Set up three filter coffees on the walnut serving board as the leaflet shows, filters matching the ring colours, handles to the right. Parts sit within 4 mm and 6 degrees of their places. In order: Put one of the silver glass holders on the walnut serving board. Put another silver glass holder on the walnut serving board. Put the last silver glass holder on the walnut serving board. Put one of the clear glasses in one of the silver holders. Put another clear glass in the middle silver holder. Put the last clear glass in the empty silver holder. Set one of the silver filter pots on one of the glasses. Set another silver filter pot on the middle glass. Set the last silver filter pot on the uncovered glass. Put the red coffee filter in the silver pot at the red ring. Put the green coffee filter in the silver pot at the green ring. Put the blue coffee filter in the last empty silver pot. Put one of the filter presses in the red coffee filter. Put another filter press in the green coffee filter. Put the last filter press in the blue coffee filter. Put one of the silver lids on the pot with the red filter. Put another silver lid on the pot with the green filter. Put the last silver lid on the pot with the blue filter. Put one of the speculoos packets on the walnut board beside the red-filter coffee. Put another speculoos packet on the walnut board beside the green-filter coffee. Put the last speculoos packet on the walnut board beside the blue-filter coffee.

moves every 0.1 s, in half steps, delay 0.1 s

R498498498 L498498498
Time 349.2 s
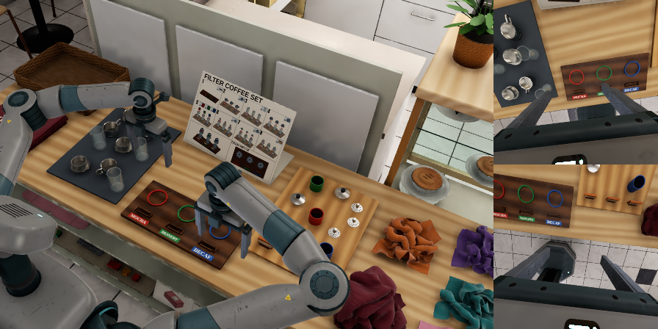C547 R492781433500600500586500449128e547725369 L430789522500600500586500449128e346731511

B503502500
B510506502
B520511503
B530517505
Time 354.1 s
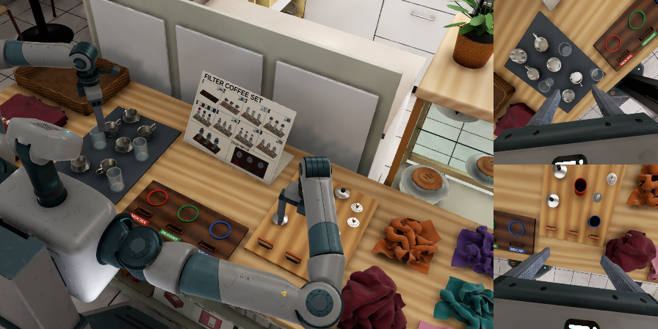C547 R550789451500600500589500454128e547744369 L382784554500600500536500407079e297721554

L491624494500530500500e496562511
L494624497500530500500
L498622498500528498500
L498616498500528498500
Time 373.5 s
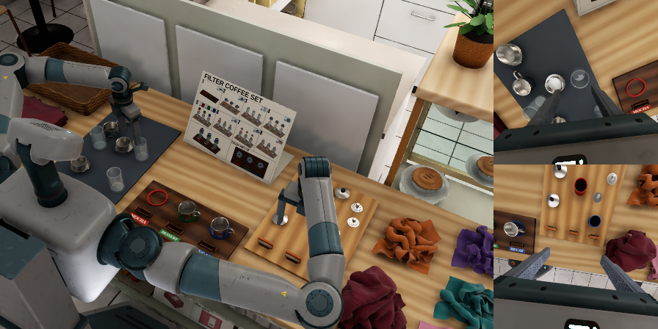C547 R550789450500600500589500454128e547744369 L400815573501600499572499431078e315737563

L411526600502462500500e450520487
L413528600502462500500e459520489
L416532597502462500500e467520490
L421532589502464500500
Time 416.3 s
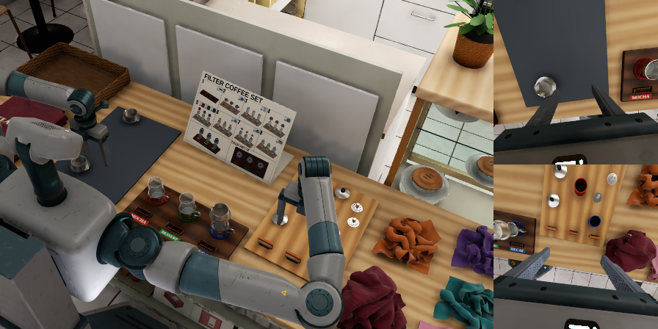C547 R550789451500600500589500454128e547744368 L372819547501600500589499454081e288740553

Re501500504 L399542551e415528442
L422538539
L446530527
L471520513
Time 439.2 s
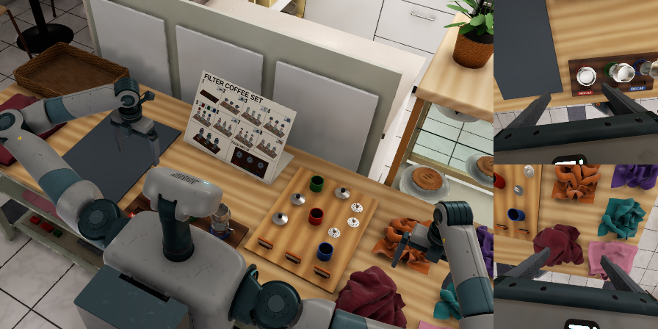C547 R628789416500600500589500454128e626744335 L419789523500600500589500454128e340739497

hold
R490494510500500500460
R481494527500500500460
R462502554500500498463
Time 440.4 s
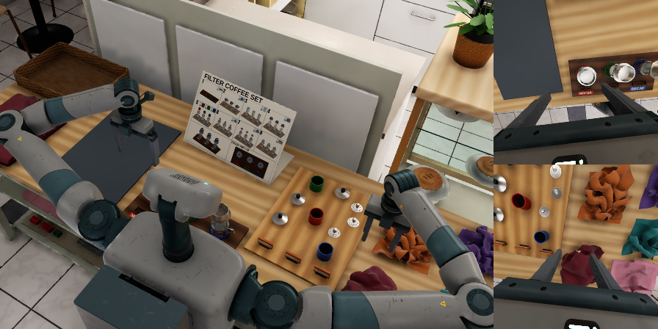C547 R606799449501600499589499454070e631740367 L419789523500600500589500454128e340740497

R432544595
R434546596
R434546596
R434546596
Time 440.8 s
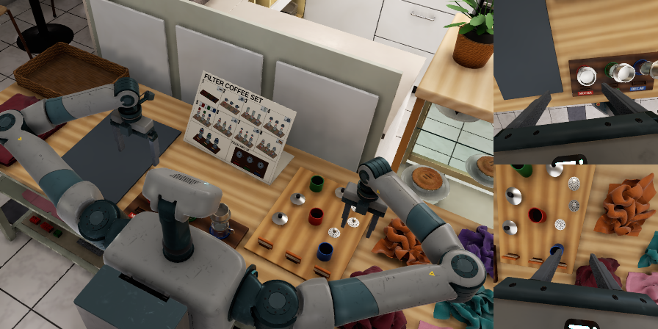C547 R594807467501600499589499454070e630741388 L419789523500600500589500454128e340740497

R434548596e467520614
R434550594e462520611
R437552592e456520608
R437556590
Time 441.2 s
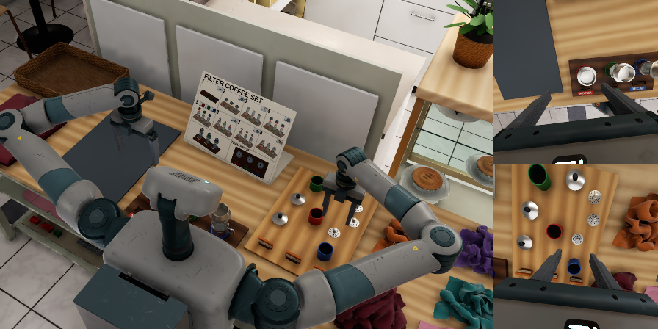C547 R582816485501600499589499454070e624744409 L419789523500600500589500454128e340739497

R442556585
R456548565
R472538542
R489522518
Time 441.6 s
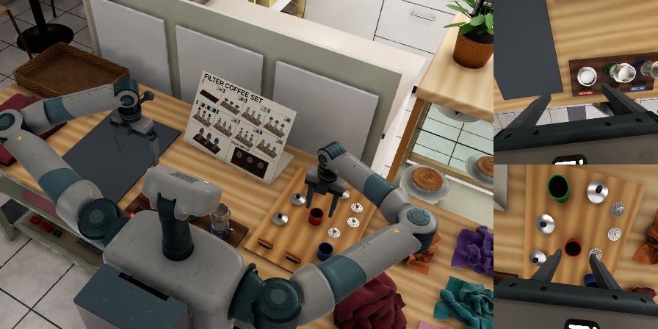C547 R572826499501600499589499454070e616749425 L419790523500600500589500454128e340739497

R497510506
hold
hold
hold
hold
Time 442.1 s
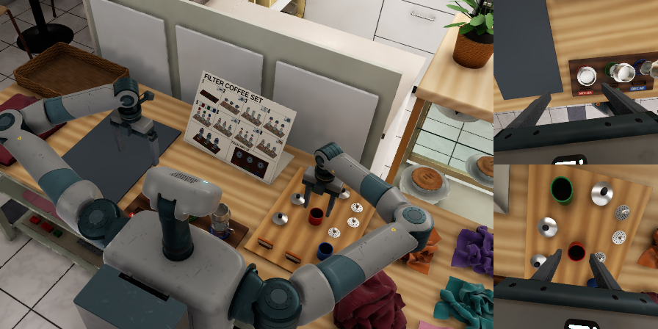C547 R571828501501600500589499454070e614751428 L419789523500600500589500454128e340739497

hold
R505498495
hold
hold
hold
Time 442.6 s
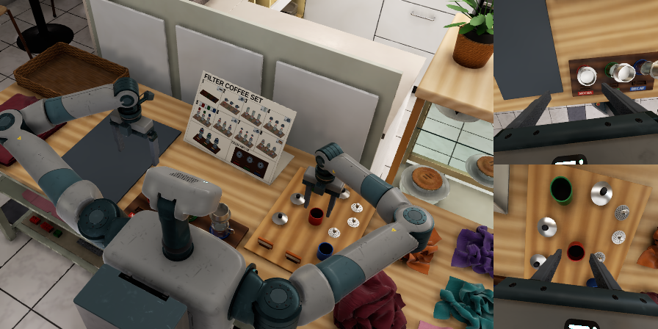C547 R572828501501600500589499454070e615751427 L419789523500600500589500454128e340739497

R501510496 L491486503
R503522496 L478476508
R503532496500500502500 L454472520
R500532498 L434476531
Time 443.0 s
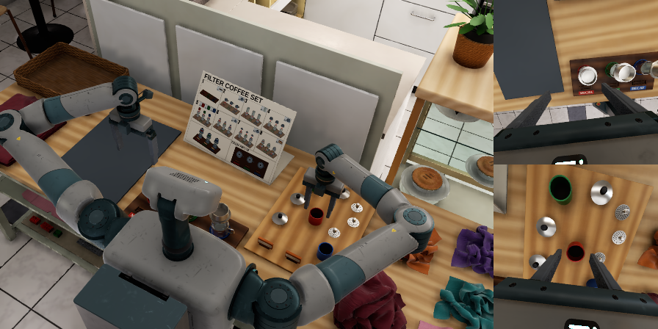C547 R572830500501600500589499454070e615752427 L417788524500600500589500454128e339739496

R500524498 L420482538
R500514498502500500476 L413492541
R500506498 L413502541
R498500498500500500500 L418510538
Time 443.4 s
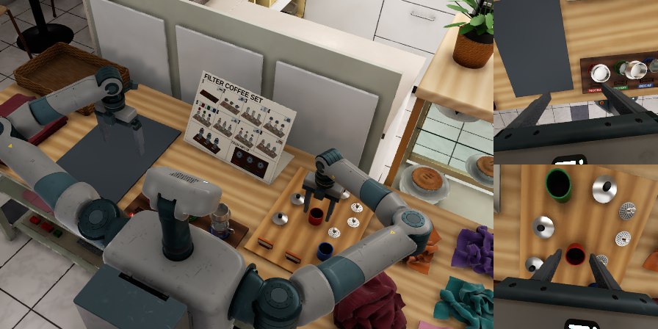C547 R572834500500600500589500454059e615755427 L404785531501600499589499454128e334742490

R494488497 L435518531
R482474499 L456522520
R453456502 L476518510
R422446504
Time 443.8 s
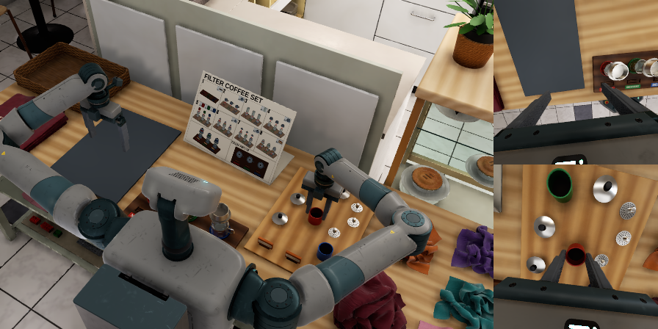C547 R571833500500600500589500454049e614754428 L392788537500600499589499454128e329745485

R399442506 L498500498
R387444506
R383448507e448468564
R383452507
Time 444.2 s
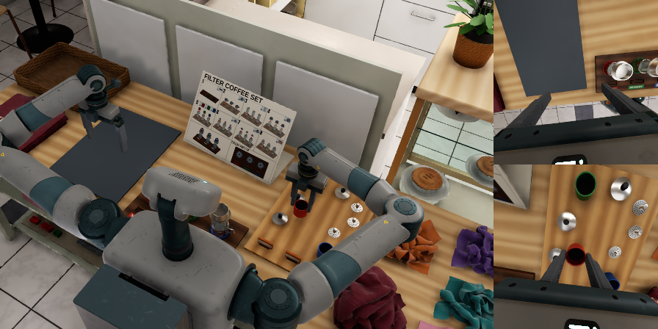C547 R555823502500600500589500454049e609750436 L391789537500600500589500454128e329745484

R381454507
R381454507
R381456507
R381456507
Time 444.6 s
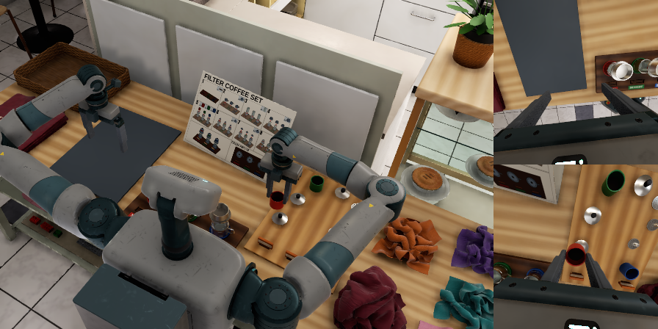C547 R533815504500600500589500454049e598744448 L391789537500600500589500454128e329745484

R381458507
R379458507
R379460507
R379460507
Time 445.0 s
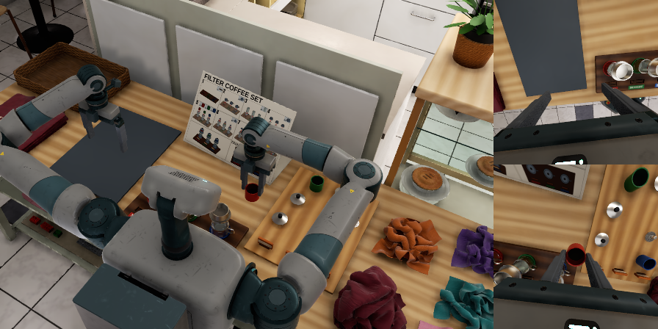C547 R512808505500600499589500454049e583740459 L391789537500600500589500454128e329745484

R379460507
R379462507e393470544
R379464507
R379468507
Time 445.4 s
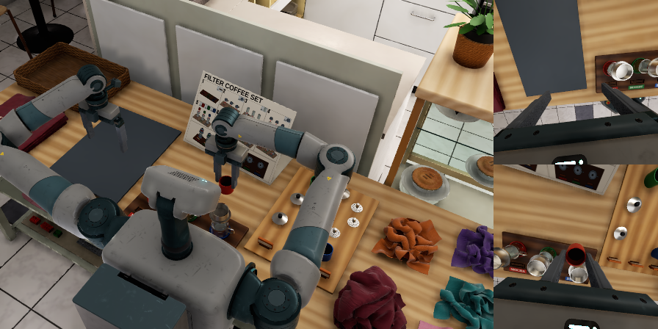C547 R490801507500600499589500454049e565735468 L391789537500600500589500454128e329745484

R379470507
R383476507
R408488504502498500500
R437498503
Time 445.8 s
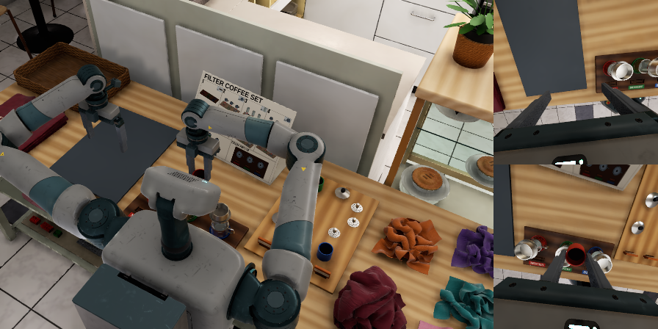C547 R468796509500600499589499454049e545731473 L391789537500600500589500454128e329745484

R467502500
hold
hold
hold
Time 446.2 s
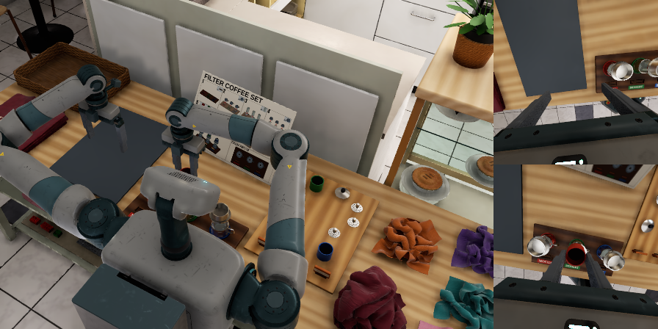C547 R459796510500600500589499455049e537731474 L391789537500600500589500454128e329745484

hold
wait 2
L503496496
L505496497
hold
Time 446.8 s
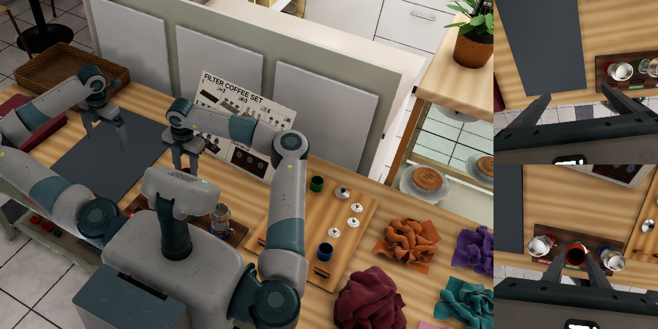C547 R459796510500600500589500455049e537731474 L391789537500600500589500454128e329745484

hold
hold
L501498496 B500501500
B499507500
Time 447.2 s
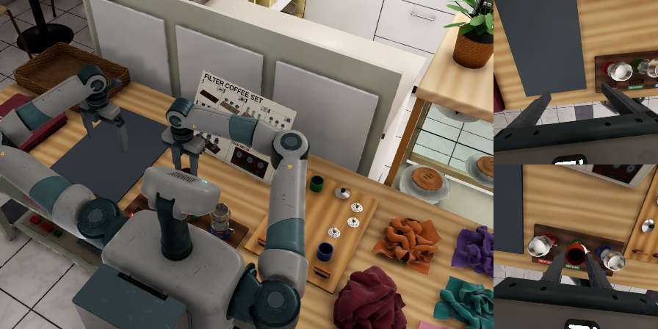C547 R459796510500600500589500455049e537731474 L391789537500600500589500454128e329745484

B497519500
B495533500
B494542500
B493546500
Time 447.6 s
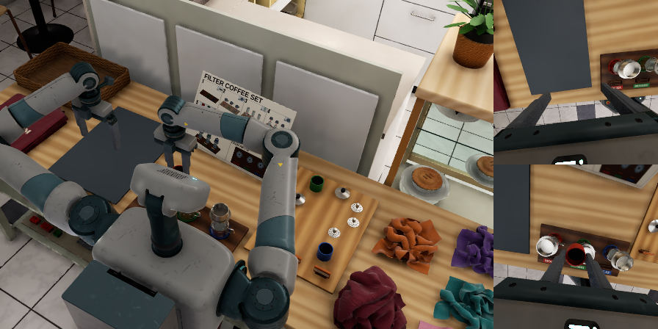C547 R450796513500600500589500455049e529731477 L382789540500600500589500454128e321745487

B493545500
B495539500
B496529500
B498516500
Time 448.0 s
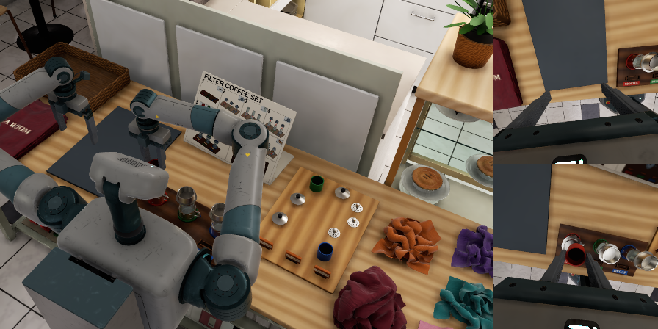C547 R431796519501600500589499455049e511731483 L363789547500600500589499454128e303745493

hold
hold
hold
hold
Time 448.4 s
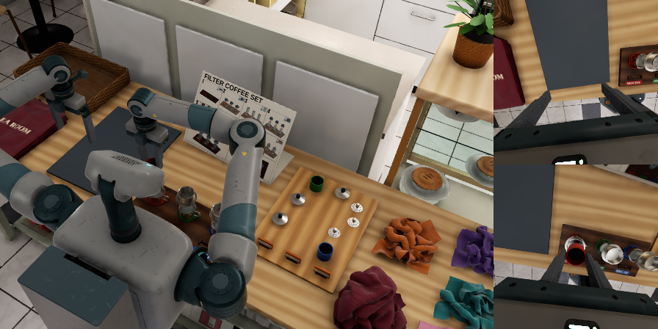C547 R431796520500600500589500455049e508731485 L362789547500600500589500454128e300745495

hold
hold
hold
hold
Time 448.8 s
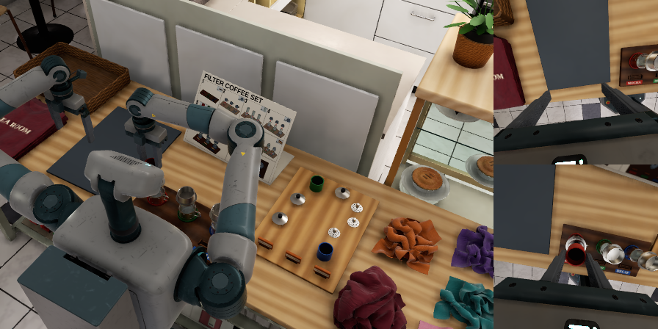C547 R429796520500600500589500455049e507731485 L361789548500600500589500454128e299745494

hold
hold
hold
R500522498
R500542498
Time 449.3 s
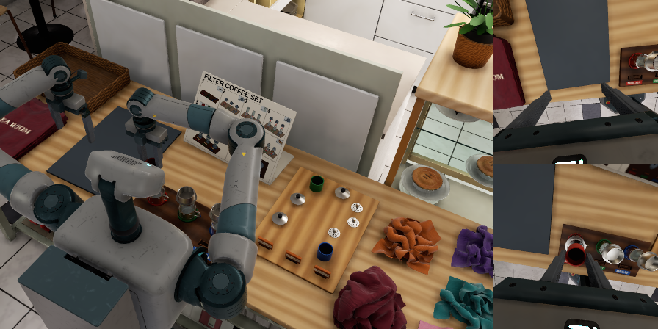C547 R430796520500600500589500455049e507731485 L361789548500600500589500454128e299745495

R500546498
R500532498
R500522498
R501520496
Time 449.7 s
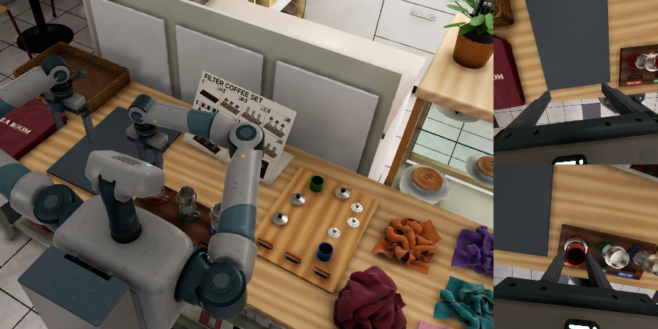C547 R430803520500600500589500455049e507735485 L361789548500600500589500454128e299745495

R501522496
R500522498
R500518498
R500512498
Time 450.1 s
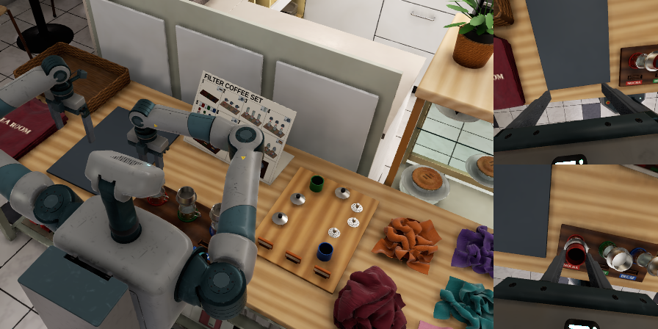C547 R430807520500600500589500455049e508738486 L361789548500600500589500454128e299745495

R501508496
R501504496500500500515
hold
hold
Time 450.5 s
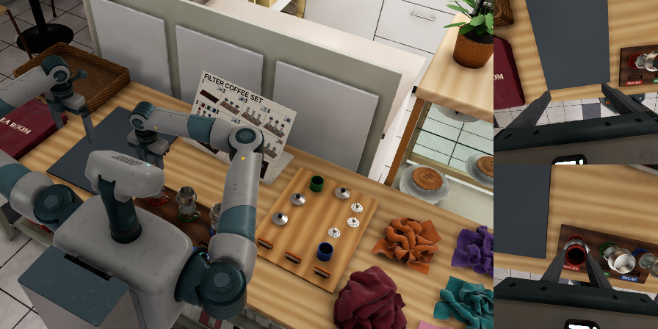C547 R429809520500600500589500455060e508739486 L361789548500600500589500454128e299745495

hold
R500496498
R500482498
R507464497
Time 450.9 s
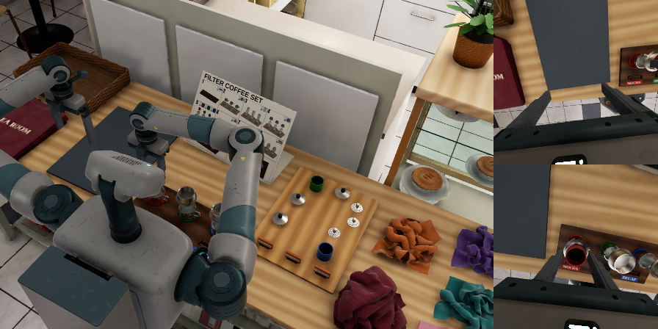C547 R429809520500600500589500455064e507739486 L361789548500600500589500454128e299745495

R531446497
R563440499
R597452501
R618472501500500500506
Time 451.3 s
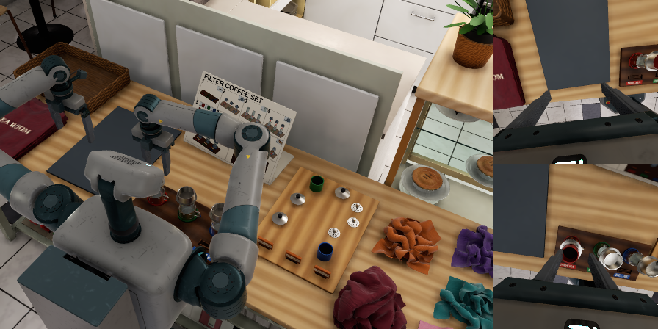C547 R436801520500600500589500455064e512734485 L361789548500600500589500454128e299745495

R630492503
R631502503
R631508503
R629510505
